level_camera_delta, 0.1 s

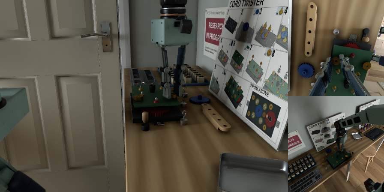R 72 193 664, 0 100 0, -87 0 -50, 22. Base. Camera 261, -1 30 95, 100 2 0

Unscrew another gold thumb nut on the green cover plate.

R499500500501444500491 B500500500
